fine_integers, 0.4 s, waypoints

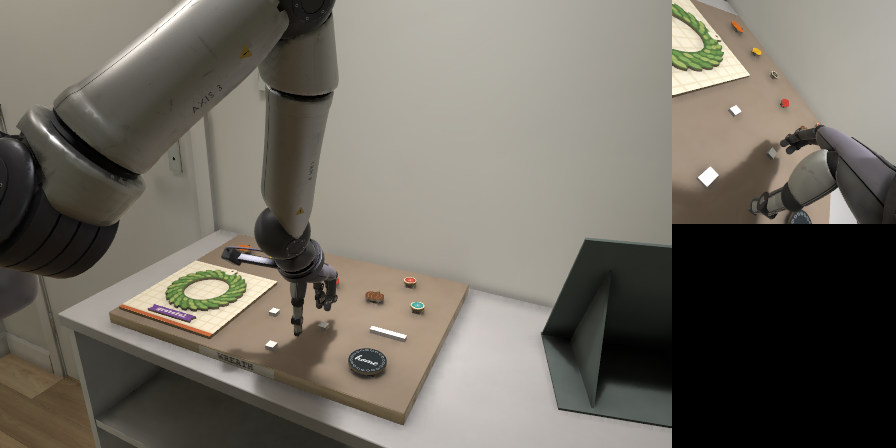R 407 -229 70, -3 0 -100, 100 0 -3, 68, tips 12 -1 105, 20 80 105, 5 80 105, -8 34 55. Base. Camera -170 -552 495, 83 40 -38, 44 -90 0
40732,-22897,7050,-22084,-22002,329,6839,1228,-121,10452,1977,7997,10510,489,7960,10516,-826,3387,5540,0,0,0

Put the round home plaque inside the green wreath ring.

38928,-33464,6990,-22233,-22154,73,6837,1235,-111,10455,1965,7977,10484,479,8023,10494,-827,3343,5536,-9,-3,-3
